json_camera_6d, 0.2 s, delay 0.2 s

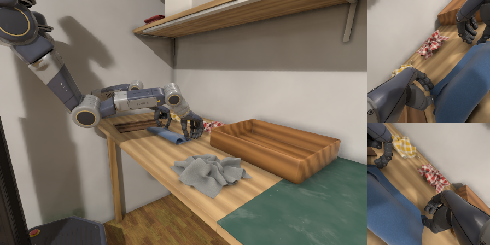R 28 61 878, 3 95 32, 65 -26 71, 15, tips 15 32 125, 21 62 126, 4 62 125, -12 61 122, -27 63 109. L -107 18 1031, 6 95 29, -91 17 -37, 15, tips 15 -32 124, 24 -62 125, 6 -62 125, -10 -40 64, -22 -39 58. Base. Camera 1070, 1 -96 -27
{"right": {"position": [0.028, 0.061, 0.878], "rotation": [-0.761, -0.181, 0.624, 0.648, -0.263, 0.715], "gripper": 0.015, "thumb": [0.015, 0.032, 0.125], "index": [0.021, 0.062, 0.126], "middle": [0.004, 0.062, 0.125], "ring": [-0.012, 0.061, 0.122], "little": [-0.027, 0.063, 0.109]}, "left": {"position": [-0.107, 0.018, 1.031], "rotation": [0.401, 0.246, -0.882, -0.914, 0.168, -0.369], "gripper": 0.015, "thumb": [0.015, -0.032, 0.124], "index": [0.024, -0.062, 0.125], "middle": [0.006, -0.062, 0.125], "ring": [-0.010, -0.040, 0.064], "little": [-0.022, -0.039, 0.058]}, "base": [0.000, 0.000, 0.000]}

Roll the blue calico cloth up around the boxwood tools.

{"right": {"position": [0.034, 0.061, 0.884], "rotation": [-0.760, -0.180, 0.624, 0.648, -0.263, 0.714], "gripper": 0.014, "thumb": [0.015, 0.032, 0.124], "index": [0.021, 0.062, 0.126], "middle": [0.004, 0.061, 0.125], "ring": [-0.013, 0.062, 0.122], "little": [-0.027, 0.064, 0.109]}, "left": {"position": [-0.099, 0.017, 1.036], "rotation": [0.402, 0.246, -0.882, -0.914, 0.168, -0.369], "gripper": 0.014, "thumb": [0.015, -0.032, 0.124], "index": [0.024, -0.062, 0.125], "middle": [0.006, -0.062, 0.125], "ring": [-0.010, -0.040, 0.066], "little": [-0.021, -0.039, 0.059]}, "base": [0.000, 0.000, 0.000]}
